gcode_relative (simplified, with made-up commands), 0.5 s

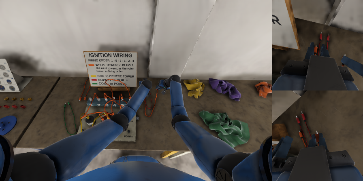R 706 -198 51, 38 35 -86, -12 -90 -42, 13. L 729 -70 81, 70 1 -72, 2 -100 0, 25. Base. Head 0 52. Camera 105 0 780, 62 0 -79, 0 -100 0

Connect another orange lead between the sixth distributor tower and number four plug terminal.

T1 G91 G1 X0.0 Y0.0 Z0.0 A0.0 B0.0 C0.0 S0.4
T2 G91 G1 X-5.1 Y8.9 Z-45.1 A0.4 B1.0 C1.9 S25.5
